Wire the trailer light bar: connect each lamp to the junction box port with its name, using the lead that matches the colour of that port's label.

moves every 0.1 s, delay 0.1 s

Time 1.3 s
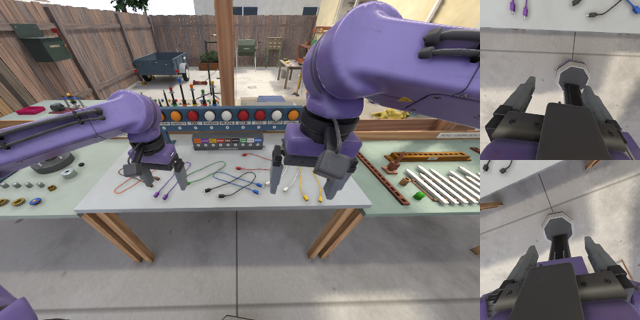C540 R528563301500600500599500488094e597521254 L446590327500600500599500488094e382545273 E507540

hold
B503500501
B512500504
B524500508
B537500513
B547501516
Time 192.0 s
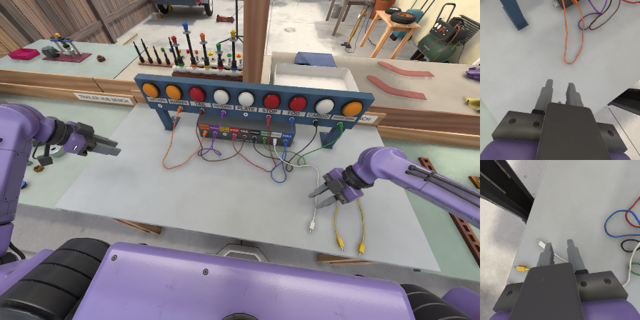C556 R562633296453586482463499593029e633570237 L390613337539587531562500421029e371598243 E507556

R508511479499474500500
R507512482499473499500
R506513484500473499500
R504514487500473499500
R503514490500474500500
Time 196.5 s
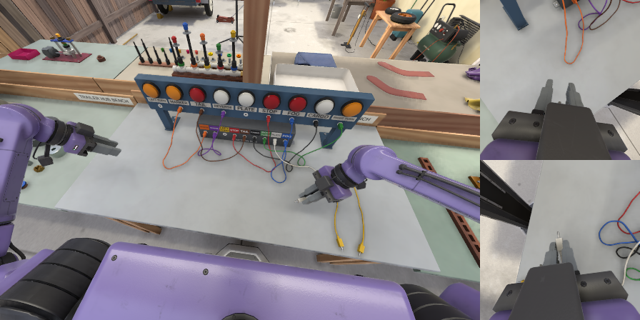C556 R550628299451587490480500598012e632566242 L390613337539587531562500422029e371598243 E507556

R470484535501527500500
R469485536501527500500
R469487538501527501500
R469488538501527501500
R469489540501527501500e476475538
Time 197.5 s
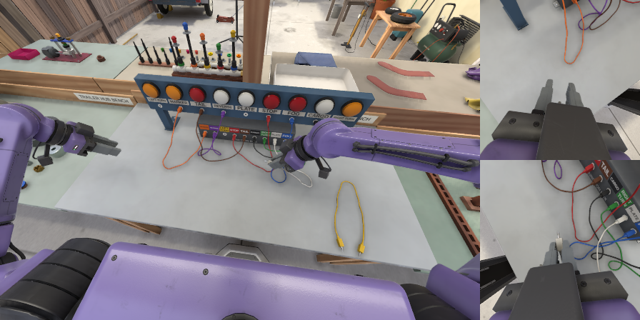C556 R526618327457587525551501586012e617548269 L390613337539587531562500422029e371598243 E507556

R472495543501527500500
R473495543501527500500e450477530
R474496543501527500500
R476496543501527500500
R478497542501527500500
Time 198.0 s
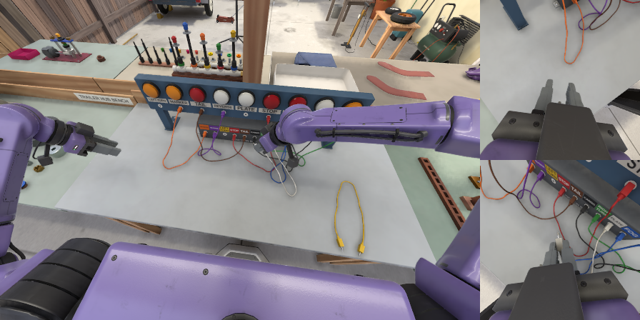C556 R515616344469587539578500562012e599538282 L390613337539587531562500422029e371598243 E507556

R480498542501527500500
R482498541501527500500e447495518
R484499540501527500500e448500516
R487499540501527499500e450504515
R490500539500527499500
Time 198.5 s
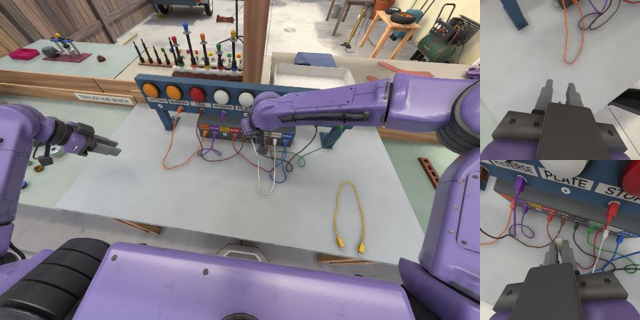C556 R507615360484587547595501530012e578534289 L390613337539587531562500422029e371598243 E507556

R493500537500527499500
R495500534500527500500
R498500528501522500500
R500499521501517500500
R501500512501510500500
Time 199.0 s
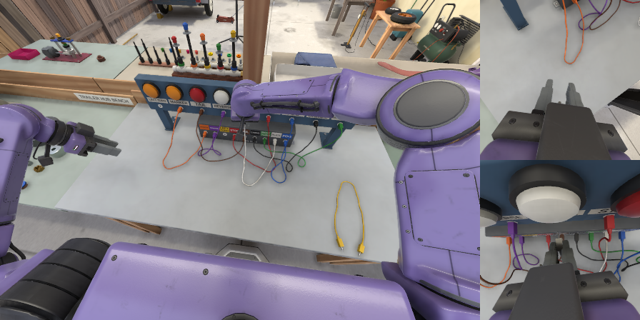C556 R503616374503587549600500494012e560538294 L390613337539587531562500422029e371598243 E507556

hold
R501500502
hold
hold
R501500503501500499500
R501500506
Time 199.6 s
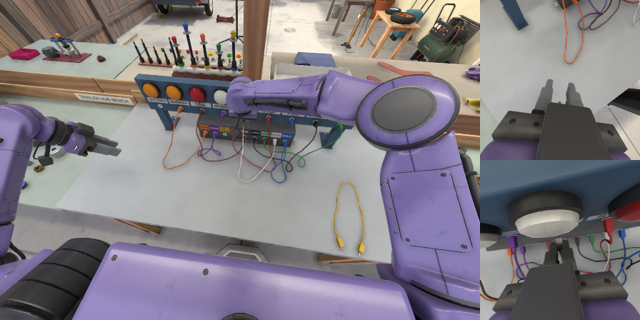C556 R503616377507586550599500486012e556539295 L390613337539587531562500422029e371598243 E507556

R502500508
R502500509501500500500
R502500510
R502501510
hold
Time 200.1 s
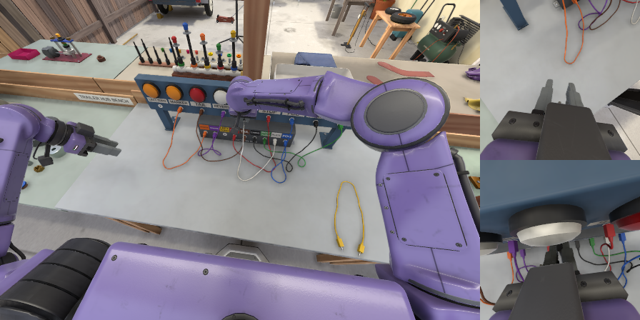C556 R504616380508586551599500486012e555541295 L390613337539587531562500421029e371598243 E507556

R501500506
hold
R501500504
hold
hold
R502500510e501508503
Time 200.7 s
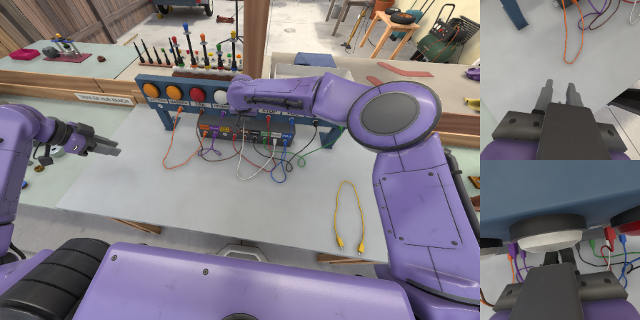C556 R504616382507586550599500486012e554542296 L390613337539587531562500421029e371598243 E507556

R503500515
R503500517502500500500
R503500517504500500500
R502500514506500499500
R502500514508500499500
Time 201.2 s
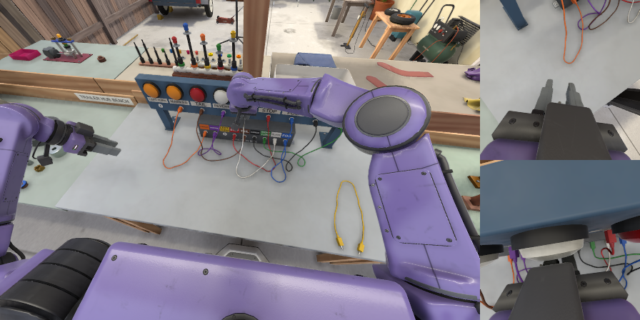C556 R504615384508586550599500485012e554545298 L390613337539587531562500422029e371598244 E507556

R502501514510500499500
R503501513510500499500
R502500511506500499500
R502500509501500500500
R501500506497500500500
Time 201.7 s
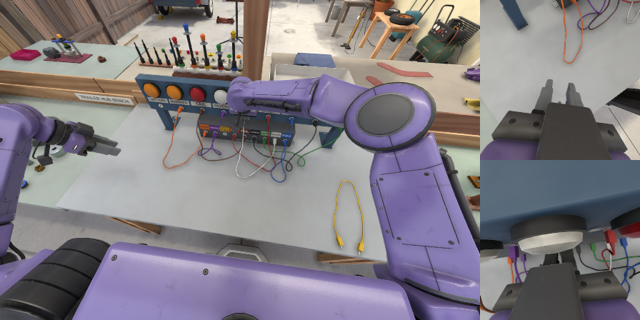C556 R504616384508584554599500486012e554543297 L390613337539587531562500421029e371598244 E507556

R501500504496500501500
hold
hold
hold
hold
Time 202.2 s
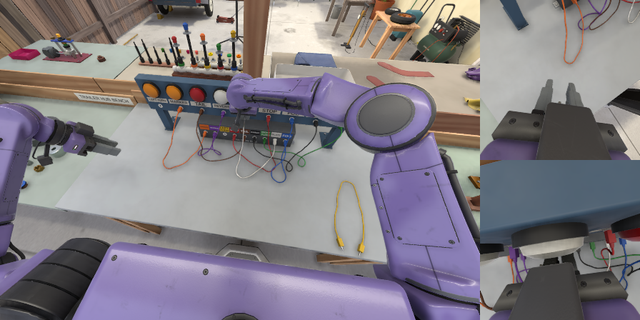C556 R504615383508586551599499486012e554543297 L390613337539587531562500421029e371598243 E507556

R501500504500500500510
R501501504500500500508
R500501502
hold
R499500497
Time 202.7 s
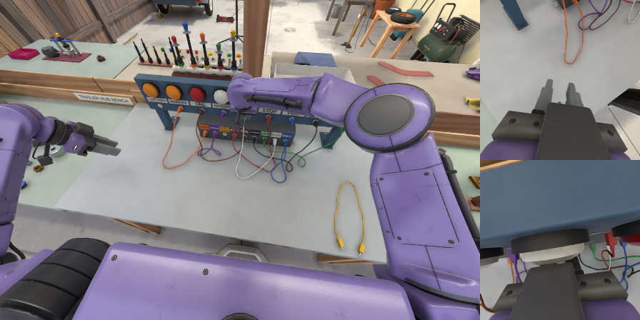C556 R504615384508586551599500486020e554543296 L390613337539587531562500421029e371598243 E507556

R498503485499500501500
R497505473498500501500e508485494
R497506473e507487495
R498506482
hold
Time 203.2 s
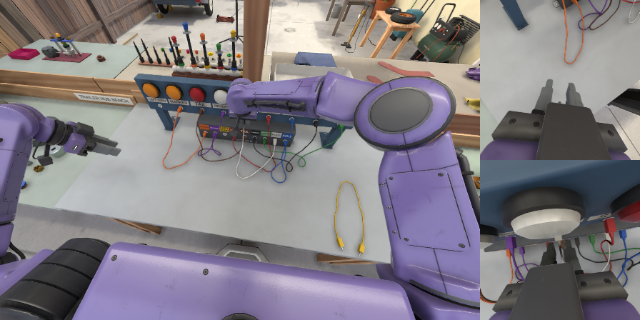C556 R503617377507586550599500486020e555540295 L390613337539587531562500421029e371598243 E507556

hold
hold
R500500499500500500489
hold
hold
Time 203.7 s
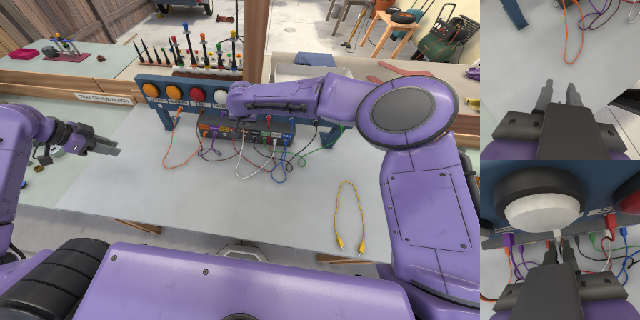C556 R503618376507587550599500485009e556540295 L390613337539587531562500421029e371598243 E507556

hold
R500500501
R501500504
R502501507
R502501510
R502502512
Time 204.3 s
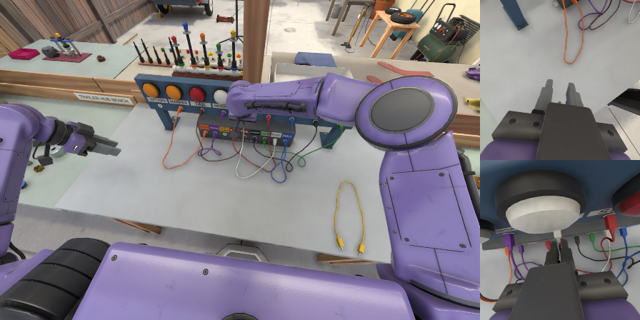C556 R503618377507587550599500486009e556540295 L390613337539587531562500421029e371598243 E507556

R502501513
R503501515501500500500
R503501515503500499500
R503501514
R502501509502500500500
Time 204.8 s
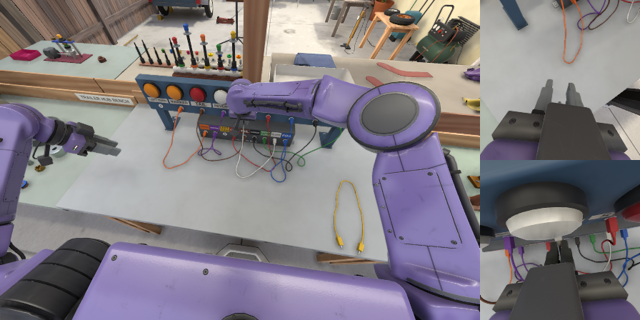C556 R503618380507587549599500486009e555543298 L390613338539586531562500422029e371598245 E507556

R502500504501500500500
R501499503500500500500
hold
R501500503
hold
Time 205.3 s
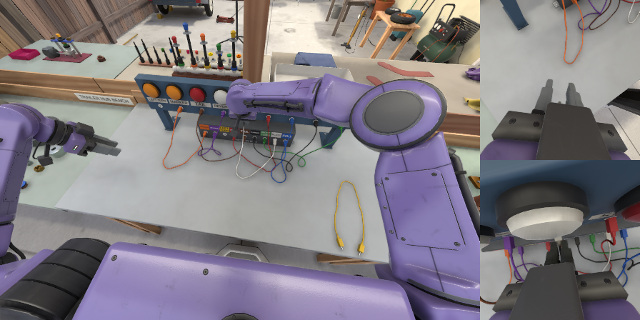C556 R503618378507587549599499486009e555541296 L390613337539587531562500421029e371598243 E507556

hold
hold
R501500503501500500521
hold
R501500502
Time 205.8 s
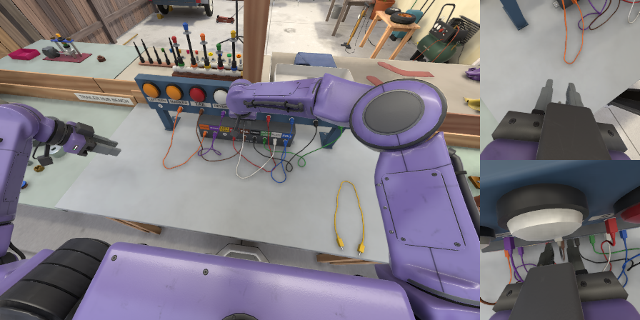C556 R504618379508587549599499486030e555541296 L390613337539587531562500421029e371598243 E507556

hold
R500498497500498500500
R500497493500493500500
R500496487500487500500e521492497
R502494481500481501500
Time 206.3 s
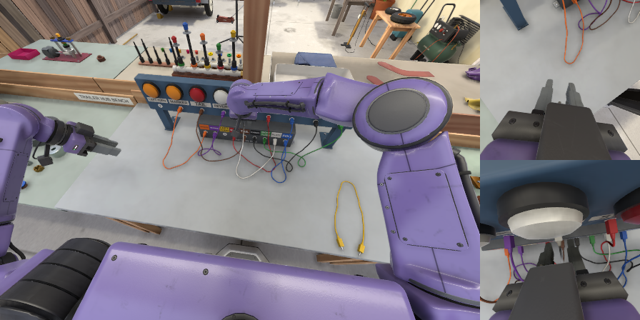C556 R504618378506587550599499489030e556540295 L390613337539587531562500421029e371598243 E507556

R504494475500477501500
R507493472500475500500
R509494470500474500500
R512496468500474500500e548496489
R514497467500474500500e551501488
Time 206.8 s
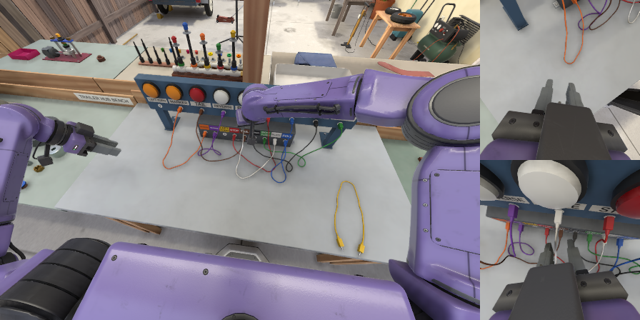C556 R506615368490586549598500521030e569536292 L390613337539587531562500421029e371598243 E507556

R516498466499474500500
R518498465499474500500
R520499464499474500500
R522500463500474500500
R524501462500473500500
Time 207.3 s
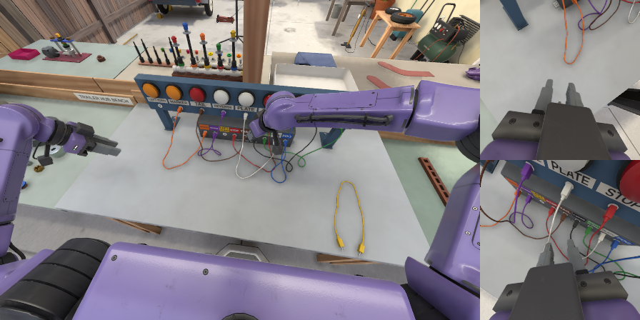C556 R512614354474587543585500553030e589537287 L390613337539587531562500421029e371598243 E507556

R526502462499473500500e551523476
R528503462499473500500
R529504461499474500500
R530505461499474500500
R531506460499474500500
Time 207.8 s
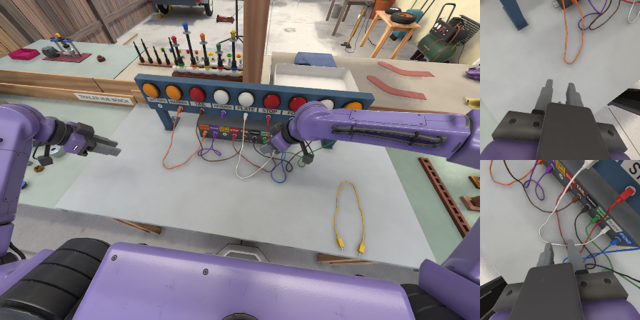C556 R523615339460586530560500580030e609545277 L390613337539587531562500421029e371598243 E507556

R532506460499474500500
R533507460499473500500
R533507461500473500500
R534508461499473500500
R534508461499474500500
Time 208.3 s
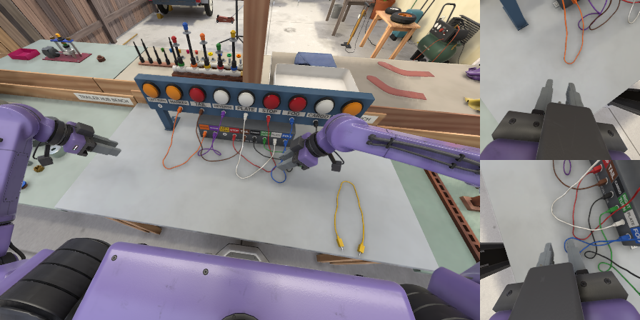C556 R535617324452586515528499596030e623554263 L390613337539587531562500421029e371598243 E507556

R535509461499474499500
R534509461499473499500
R535510462499473499500
R535511462499473500500
R534511463499473500500
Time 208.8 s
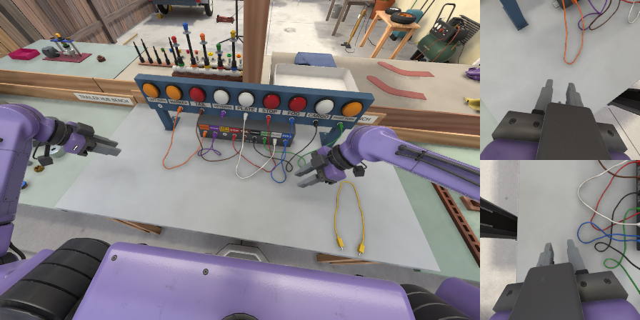C556 R549621309450587497493499600030e630562249 L390613337539587531562500421029e371598243 E507556

R534512464499473500500
R533512465499473499500
R533512466499473499500
R532512467499473499500
R531512469499474500500
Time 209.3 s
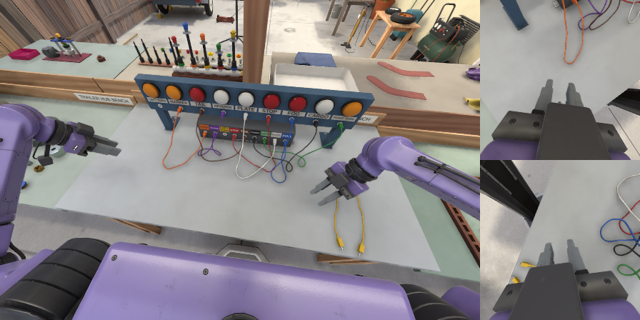C556 R562625295454587480458499591030e633568238 L390613337539587531562500421029e371598243 E507556

R530513470499474499500
R529514471499473499500
R528514472499473499500
R526514474499473499500
R524514476499473499500
